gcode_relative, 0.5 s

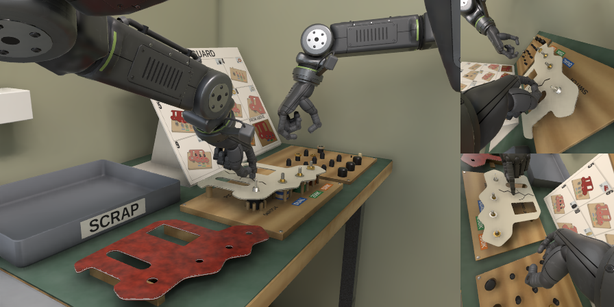R 539 -181 73, -30 -24 -92, 49 79 -36, 15, tips 15 20 90, 15 58 91, 5 36 62, -8 34 55, -18 33 50. L 474 59 35, 14 0 -99, -38 92 -5, 0, tips 27 -66 80, 24 -92 102, 5 -33 54, -8 -32 50, -19 -32 46. Base. Camera -68 461 273, 78 -57 -26, -59 -81 1

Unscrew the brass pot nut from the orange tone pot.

T1 G91 G1 X-53.1 Y41.0 Z-22.8 A16.7 B-12.9 C30.0 S14.5
T2 G91 G1 X0.0 Y0.0 Z0.0 A0.0 B0.0 C0.0 S0.3
T2 M100 (index) 0.1 1.3 -0.4
